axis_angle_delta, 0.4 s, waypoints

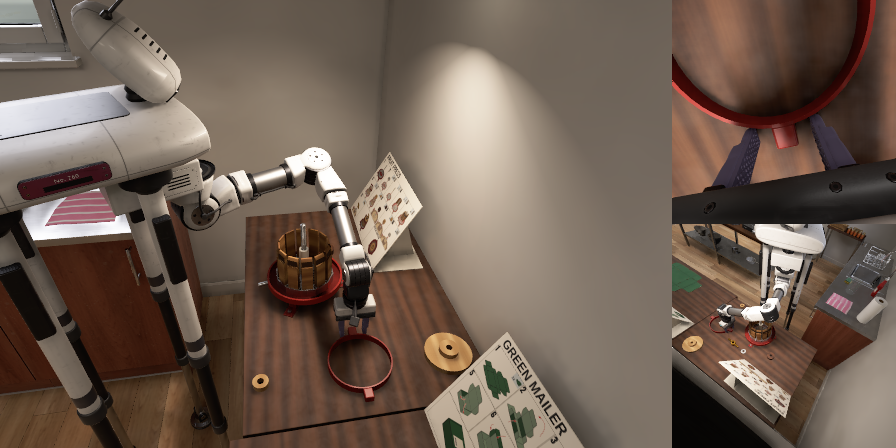R 504 -361 804, 0 0 -100, -88 47 0, 56. Base. Camera -40 -949 1730, 52 64 -57, 79 -62 2

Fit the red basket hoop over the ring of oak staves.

position: 0.0 0.0 -1.0; rotation: -0.72 -0.68 0.10 0.1; gripper: 1.6
base: 0.0 0.0 0.0
